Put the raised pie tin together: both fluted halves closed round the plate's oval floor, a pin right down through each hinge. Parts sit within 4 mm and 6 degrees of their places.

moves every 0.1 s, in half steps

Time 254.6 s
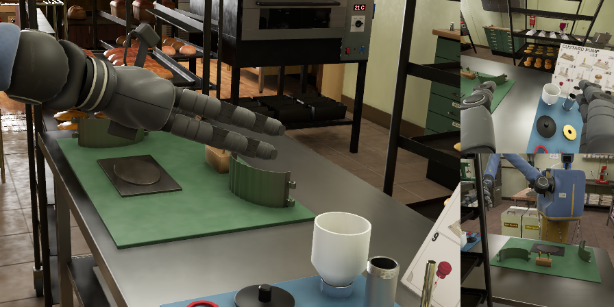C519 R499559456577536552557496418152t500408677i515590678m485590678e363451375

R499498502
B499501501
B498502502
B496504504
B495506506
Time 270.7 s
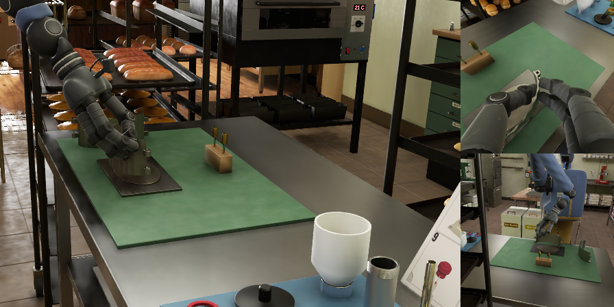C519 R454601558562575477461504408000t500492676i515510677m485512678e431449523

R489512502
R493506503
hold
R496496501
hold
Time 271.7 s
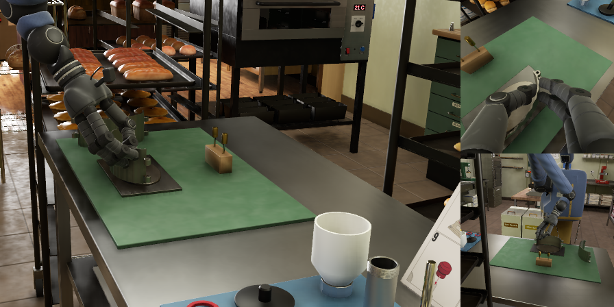C519 R455605559562576480460508409000t500492676i515511677m485512678e434452524

R504510503
R500506502
R498502502
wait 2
Rt500515493i500490496m500486494
Rt500505498i500497499m500495498
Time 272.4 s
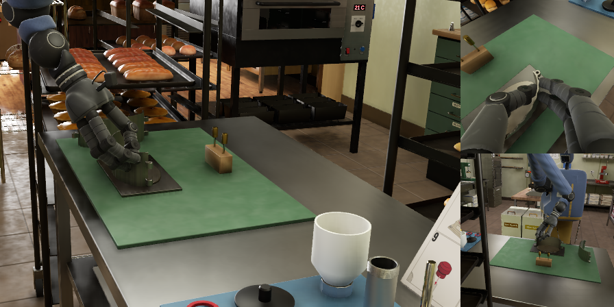C519 R456607559562576481460510409000t500492676i515511677m485512678e435454523

R498496502t500499500i500501500m500501500
R498494502t500498500i500502500m500502500
R498484500t500497500i500503500m500503500
R498468500t500497500i500504500m500504500
R493444505t500486500i500512501m500511500
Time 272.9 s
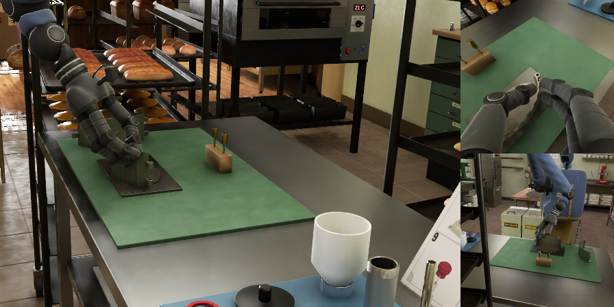C519 R456602559562576481460510409006t500487677i515515677m485516678e435452521

R487428514500498500500t500482500i500515501m500514500e470452473
R474438544498492500500i500511501m500510500
R459460574496488499500i500506500
R450482593496486501500
R447492594498484502500e466502567
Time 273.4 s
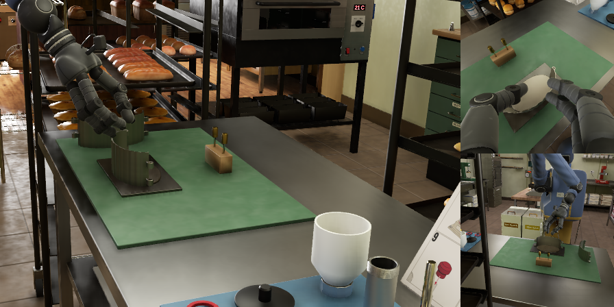C519 R447591576563576485468508406035t500470677i515528678m485528678e425444526

R447496595498484502500e464502569
R443494594498484502500e464506569
R443494596498484502500e467510563
R445494596498482502500e459506562
R447496595498484502500e430486567
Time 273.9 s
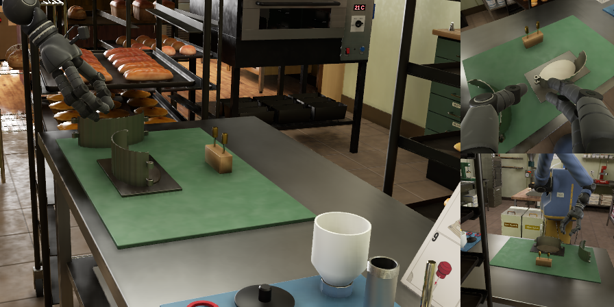C519 R433591601564577492482504402036t500470677i515529678m485528678e414444544

R450496589498484500500e426484563
R452494579500486500500e449498550
R460498566500488502500e476510536
R473506550500490502500e487514530
R479512537
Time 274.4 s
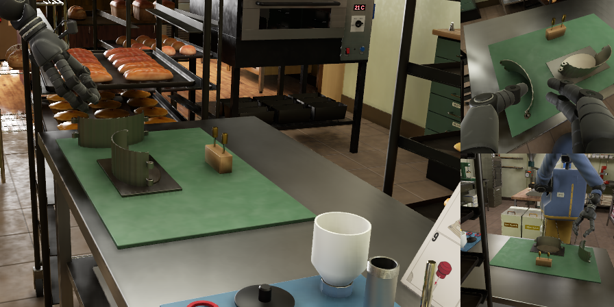C519 R424591618564577497492503400036t500470677i515529678m485528678e400443557

R486514520500496500500
R493512507
R496506499
hold
hold
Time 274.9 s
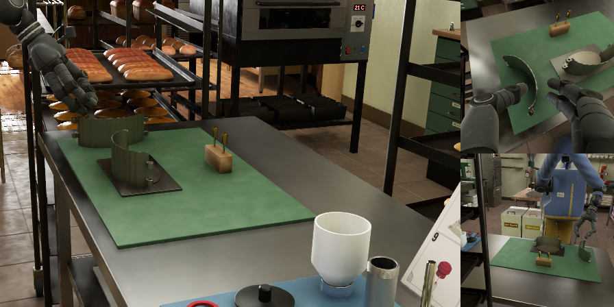C519 R423594621564577498494503400036t500470677i515529678m485528678e400445560

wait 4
R500498500
hold
hold
hold
R498508502t500505500i500495500m500494500
